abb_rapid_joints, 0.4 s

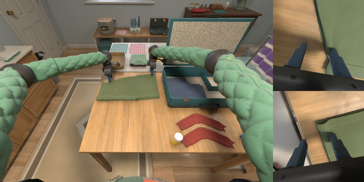R joints 79 18 -104 52 -86 72 -55, 977 -138 827, -4 0 -100, -100 1 4, 50. L joints 74 34 -93 74 82 -76 -49, 887 225 828, -4 -1 -100, -100 1 4, 50. Torso joints 748. Base. Head 0 48. Camera 119 2 1511, 68 0 -74, 0 -100 0
T_ROB_R: MoveAbsJ [79.4,18.1,-104.0,52.1,-85.9,72.4,-55.3], vmax, fine, tool0;
T_ROB_R: g_MoveTo 49.9;
T_ROB_L: MoveAbsJ [73.7,34.3,-92.9,74.2,81.9,-76.4,-49.4], vmax, fine, tool0;
T_ROB_L: g_MoveTo 50.4;
Set_torso [748.5];
Set_base [0.0,0.0,0.0];
Set_head [0.0,47.9];

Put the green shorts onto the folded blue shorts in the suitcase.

T_ROB_R: MoveAbsJ [79.6,17.6,-103.9,51.0,-86.8,71.1,-55.5], vmax, fine, tool0;
T_ROB_L: MoveAbsJ [74.5,33.7,-93.5,73.0,81.4,-74.9,-49.7], vmax, fine, tool0;
Set_base [-0.1,-0.1,0.0];
